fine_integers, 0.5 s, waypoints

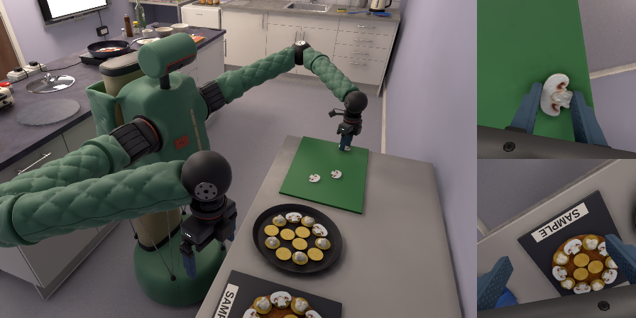R 643 -491 224, 0 0 -100, 8 100 0, 110. L 691 397 25, 0 0 -100, 26 96 0, 34. Camera 921 -825 775, -44 69 -58, 84 54 1
64276,-49104,22360,-1325,-31354,5,11000,69062,39650,2471,-4157,-31087,-59,3424

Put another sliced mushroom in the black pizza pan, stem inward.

64245,-49100,22389,-1316,-31354,-14,11000,68651,34502,6355,-5878,-30869,51,3276
